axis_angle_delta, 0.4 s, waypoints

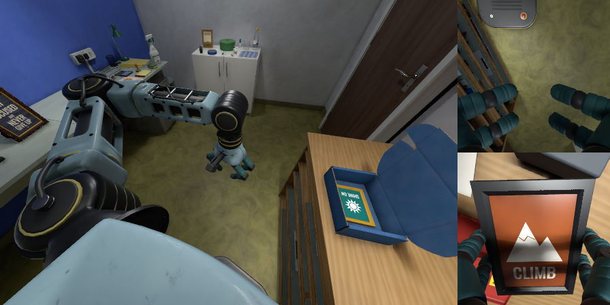R 279 -525 928, -1 2 -100, 75 66 0, 106, tips 19 -61 131, 19 61 131, -19 62 131, -19 -61 132. L 344 192 1012, 0 1 -100, 1 100 1, 32, tips 19 24 109, 19 -24 109, -19 -24 109, -19 24 109. Base. Camera 116 42 1418, 54 36 -76, 56 -83 0

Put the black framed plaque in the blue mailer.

right position: 6.4 15.5 2.0; rotation: 0.11 0.01 0.99 23.0; gripper: 9.1; thumb: 0.0 1.9 0.3; index: 0.0 -3.1 0.4; middle: 0.0 -3.0 0.4; ring: 0.0 3.0 0.3
left position: 0.0 0.0 0.0; rotation: -0.99 0.08 -0.14 0.1; gripper: 3.2; thumb: 0.0 0.0 0.0; index: 0.0 0.0 0.0; middle: 0.0 0.0 0.0; ring: 0.0 0.0 0.0
base: 0.0 0.0 0.0
